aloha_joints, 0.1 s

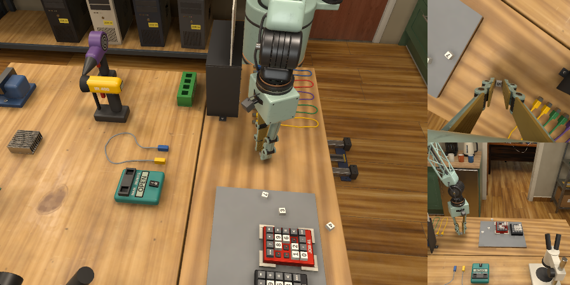R joints 5 42 112 0 26 59, 743 -62 31, 0 0 -100, -90 -43 0, 24. Torso joints 170. Base. Camera 1409 -147 790, -66 -6 -75, -10 100 0
[0.089, 0.730, 1.955, 0.007, 0.452, 1.036, 0.14, 0.170, 0.000, 0.000, 0.000]

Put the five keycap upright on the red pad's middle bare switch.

[0.089, 0.730, 1.955, 0.007, 0.453, 1.027, 0.07, 0.170, 0.000, 0.000, 0.000]
